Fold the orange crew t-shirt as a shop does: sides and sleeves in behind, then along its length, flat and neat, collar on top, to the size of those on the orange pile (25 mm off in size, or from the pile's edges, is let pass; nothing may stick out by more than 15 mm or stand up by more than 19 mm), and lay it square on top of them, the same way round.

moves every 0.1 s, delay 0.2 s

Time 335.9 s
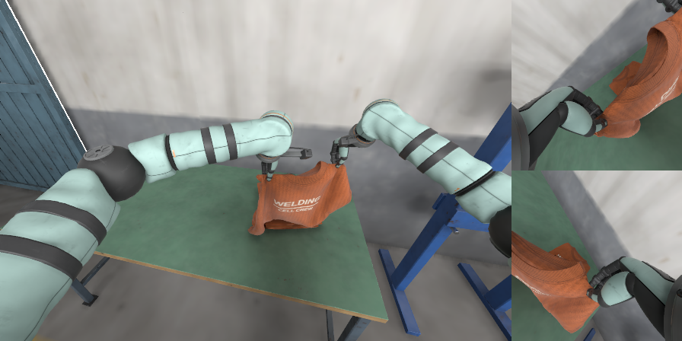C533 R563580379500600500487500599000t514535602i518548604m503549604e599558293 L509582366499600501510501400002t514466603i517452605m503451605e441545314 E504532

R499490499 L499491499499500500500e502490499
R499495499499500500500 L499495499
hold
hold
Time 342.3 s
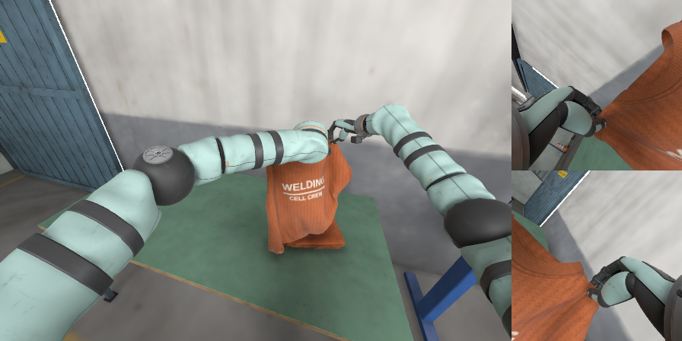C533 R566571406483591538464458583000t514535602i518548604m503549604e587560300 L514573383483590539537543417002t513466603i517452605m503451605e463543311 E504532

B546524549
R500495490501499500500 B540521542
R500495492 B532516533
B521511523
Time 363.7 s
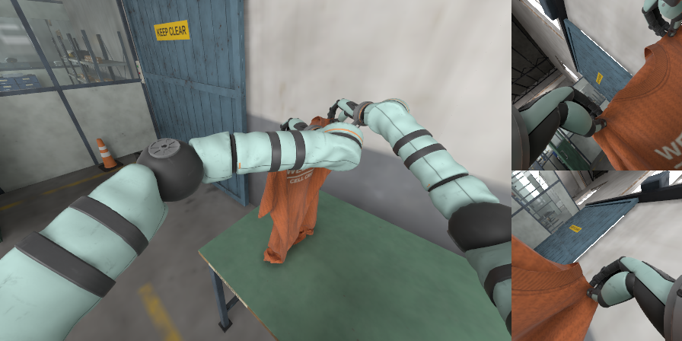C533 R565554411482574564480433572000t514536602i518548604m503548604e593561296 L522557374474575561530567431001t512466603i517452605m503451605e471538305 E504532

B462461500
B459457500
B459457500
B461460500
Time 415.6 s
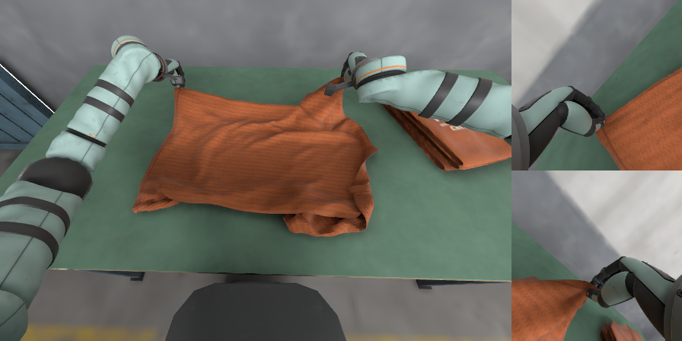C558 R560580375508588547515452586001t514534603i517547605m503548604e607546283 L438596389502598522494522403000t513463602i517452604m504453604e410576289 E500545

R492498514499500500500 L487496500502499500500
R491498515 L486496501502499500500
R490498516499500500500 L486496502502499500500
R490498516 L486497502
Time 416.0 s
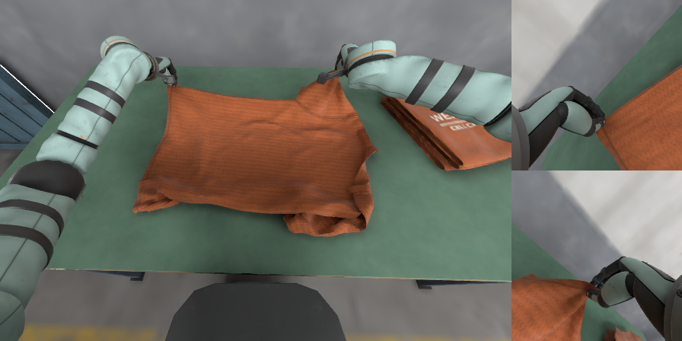C558 R556580382508589545515454587001t514534603i517547605m503548604e601547288 L432594390501597525496525403000t513463602i517452604m504453604e407576288 E500545

R489498517499500501500 L485497502502499500500
R489498517 L485496502
R490498517e477499512 L485496502502499500500
R490498516500500500500 L486496502502499500500
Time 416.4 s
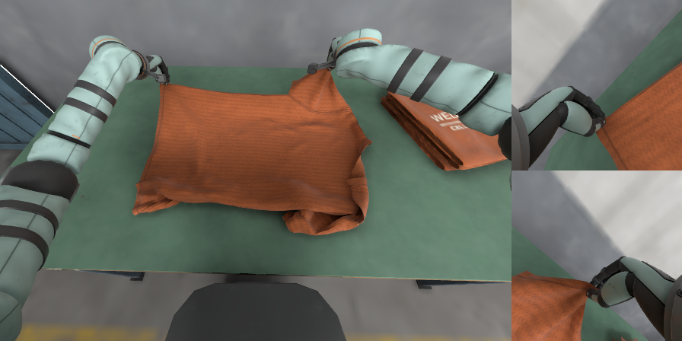C558 R552580390508590543516456588001t514534603i517547605m503548604e593547293 L426594391501596528497528404000t513463602i517452604m504453604e405575287 E500545

R490498515499500500500 L487497502502499500500
R491498514499500500500 L488497501502499500500
R492498512499500500500 L490497501502499500500
R494498510 L492497501502499500500
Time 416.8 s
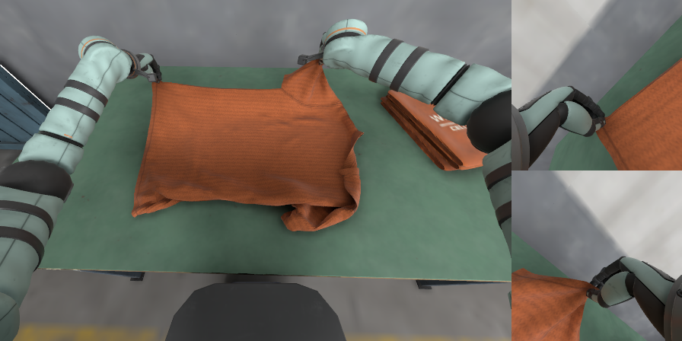C558 R547580397508590542516457589001t514534603i517547605m503548604e584547297 L420593393501595530498530405000t513463602i517452604m504453604e404574286 E500545

R495498508 L493497501502499500500
R497498504499500501500 L495498500502499500500
R498498502 L498498499
hold
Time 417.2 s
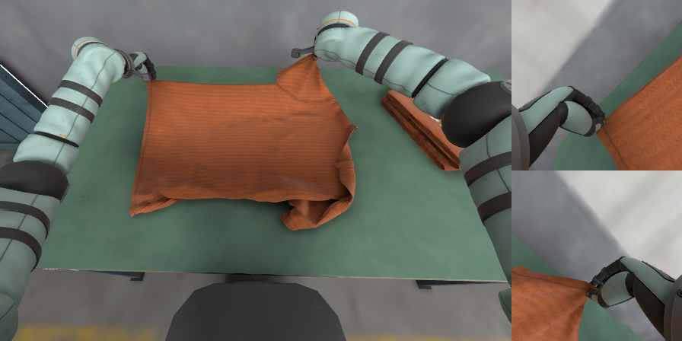C558 R545580402508591541516458590001t514534603i517547605m503548604e578547299 L416593394500594533500533406000t513463602i517452604m504453604e403574286 E500545

hold
hold
hold
hold
R502499497
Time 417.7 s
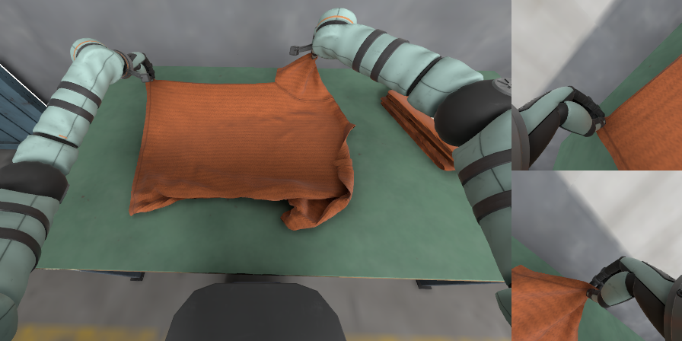C558 R544580403507591540516459590001t514534603i517547605m503548604e577547299 L416593394500594534500534406000t513463602i517452604m504453604e403574286 E500545

hold
R501498498
hold
L501498498
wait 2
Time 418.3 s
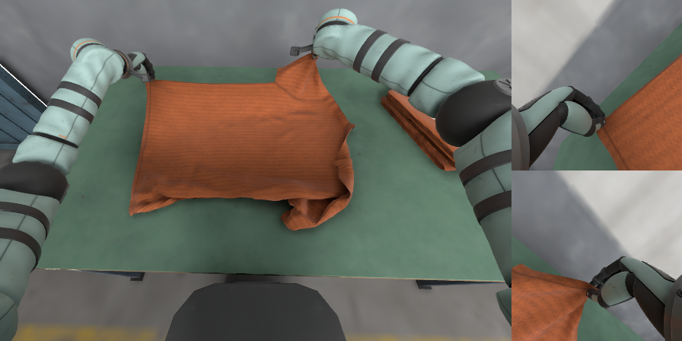C558 R545580403507591540516459590001t514534603i517547605m503548604e577547299 L416593394500594534500534406000t513463602i517452604m504453604e403574286 E500545

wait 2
R500497496 L501497497501500500500
R500495494501500500500 L501497495502500500500
R500493490501499500500 L500496492
R500491487501499499500 L500496490501500500500
R499489484 L500495488502500500500
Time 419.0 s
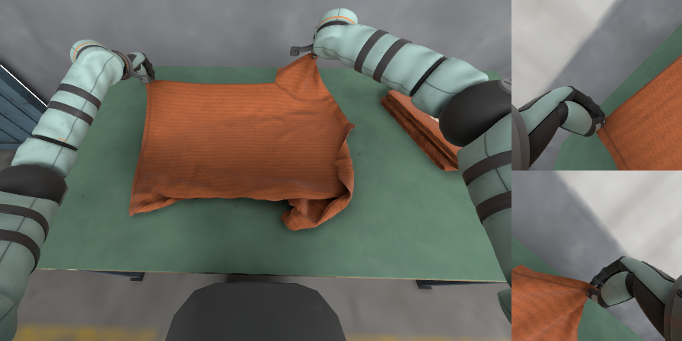C558 R544578401507591541515458590001t514534603i517547605m503548604e580546299 L416592393500594535500535406000t513463602i517452604m504453604e402575284 E500545

R499488482501500500500 L500495486
R498487480502499500500 L500494484501500500500
R498487478e513493495 L500494483502500500500
R498487477e512492495 L501495483
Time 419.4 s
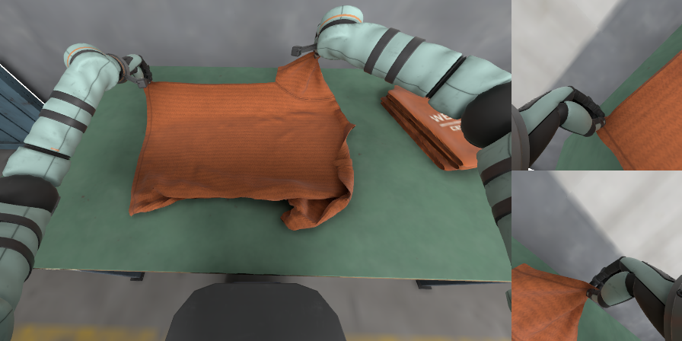C558 R543573392507590544514456589001t514534603i517547605m503548604e586545296 L416591386500593538500538407000t513463602i517452604m504453604e397578280 E500545

R498487477501500500500e511494495 L500495483501500500500
R498489477501499500500 L500495483
R498490477501499500500 L500496484501500500500
R499493477 L500497485502500500500
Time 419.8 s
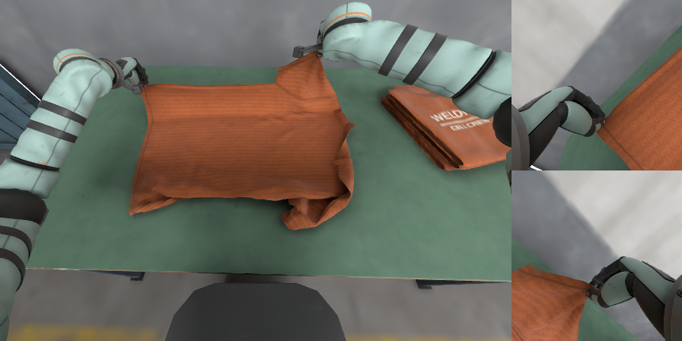C558 R542569384507589545513454588001t514534603i517547605m503548604e593541293 L416589380500592539500539408000t513463602i517452604m504453604e393580274 E500545

R499495478501500500500 L501497486
R499497479501499500500 L501498487501500500500e493501492
R499499479502499500500 L500500488502501500500
R499501478 L500500489502501500500
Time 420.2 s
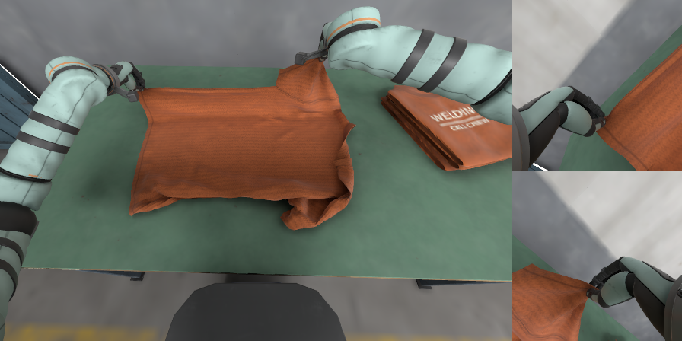C558 R542567375507588547512453587001t514534603i517547605m503548604e598541291 L416589375500591541500541409000t513463602i517452604m504453604e389582270 E500545

R499502477501500500500 L500501489502500500500
R499503477502499499500e507500495 L500502488
R499504477502499499500 L500502488502500500500
R499505477502500500500 L500503489502500500500
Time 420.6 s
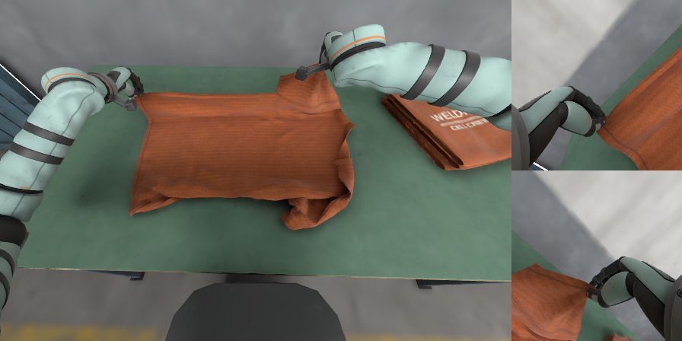C558 R541568365507587550511450586001t514534603i517547605m503548604e602541288 L415590370500590544500544410000t513463602i517452604m504453604e387584265 E500545

R499507476501500500500 L500504490502500500500
R499507477501499500500 L500504490502500500500
R500507478502499500500 L500504490502500500500
R500507479 L501504491502500500500
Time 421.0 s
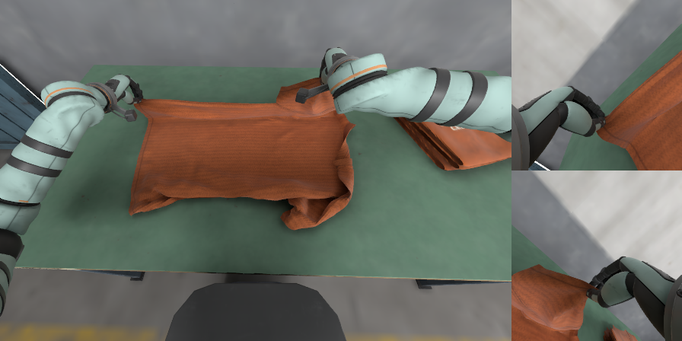C558 R540572356506585552510448585001t514534603i517547605m503548604e605543285 L415592366500588547500547412000t513463602i517452604m504453604e385586260 E500545

R499508480501500499500e503504498 L501505491502500500500
R499508482502499499500e502504498 L500505492502500500500
R500508484502499500500e503507497 L500505493502500500500
R500511485e502509498 L501505493
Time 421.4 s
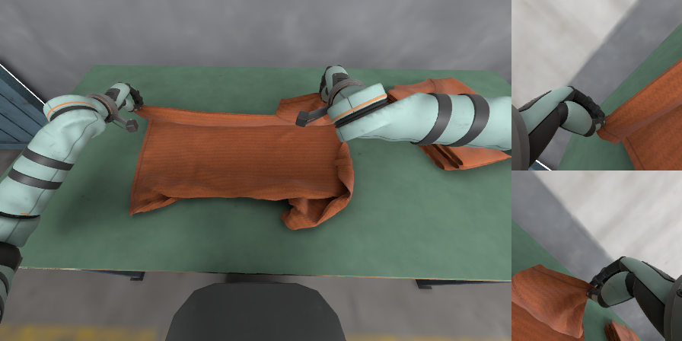C558 R540575347506583555509445583001t514534603i517547605m503548604e607546284 L415595363500587550500550413000t513463602i517452604m504453604e385589256 E500545

R500513485501500500500e501510499 L501506493501500500500
R499516485e501513499 L500507494502500500500
R499518486501500500500e500515499 L500508494502500500500
R500521486502500500500e500516498 L500507494502500501500
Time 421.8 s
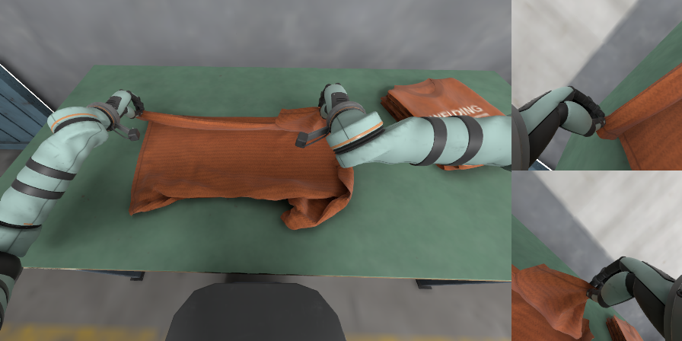C558 R540582341506583556509444582001t514534603i517548605m503548604e608550283 L415598360500586551500551414000t513463602i517452604m504453604e385592252 E500545

R500523486e500517498 L500509494502500501500
R500524486501499500500 L501509494502500500500
R500524488 L501509494
R500522489501500499500 L500508495501500500500
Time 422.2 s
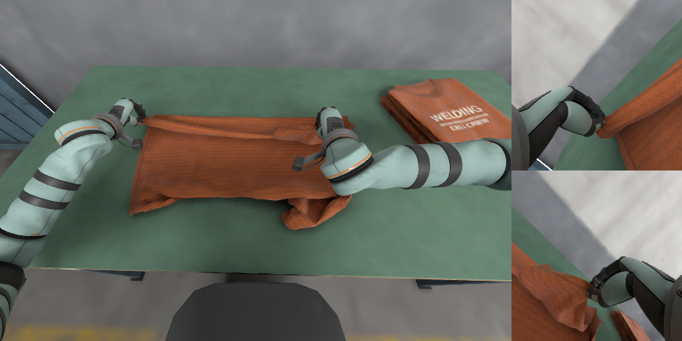C558 R539592335506581558508442581001t514535603i517548605m503548604e609558282 L415603358500584554500554416000t513463602i517452604m504453604e386595249 E500545

R500520490502500499500 L500508495502500500500
R500518491e498512498 L501506496
R501515493501500500500e498508499 L501505497502500500500
R500511495501500500500 L500503497
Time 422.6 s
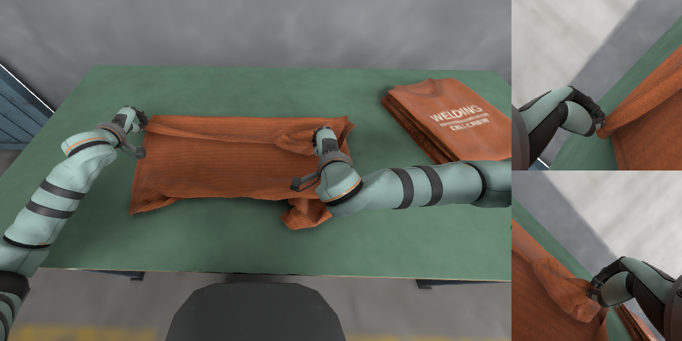C558 R539602332506580560507440580001t514535603i517548605m503548604e608565280 L415606357500583556500556417000t513463602i517452604m504453604e387598246 E500545

R500507496501499500500 L500501498502500500500
hold
L500499499
L500499499
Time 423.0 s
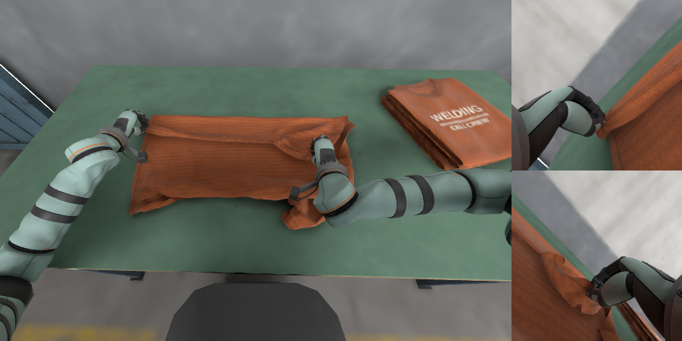C558 R539606330506579561507439579001t514535603i517548605m503548604e608567280 L415608356500582558500558418000t513463602i517452604m504453604e388600244 E500545

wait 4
R500499500
hold
hold
hold
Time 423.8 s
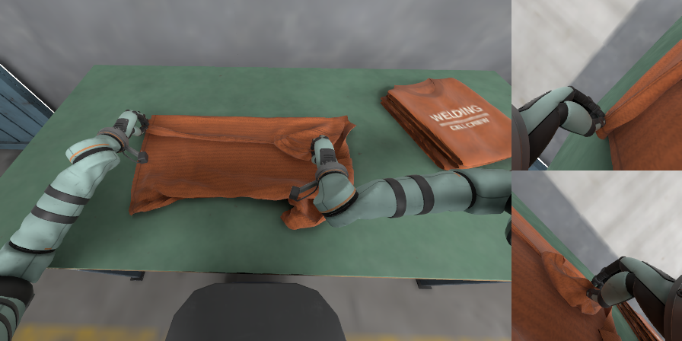C558 R539606330506579561507439579001t514535603i517548605m503548604e608567280 L415608356500582558500558418000t513463602i517452604m504453604e388600244 E500545

Le492490503
L501498499e479474507
Le474463510
Le476459512
Le480457513
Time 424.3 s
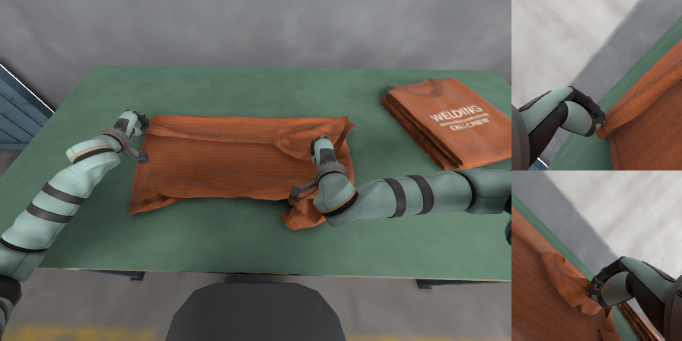C558 R539605330506579561507439579001t514535603i517548605m503548604e608567280 L415608356500582558500558418000t513463602i517452604m504453604e380590246 E500545

Le485458514
Le489460515
Le493462516
Le496464516
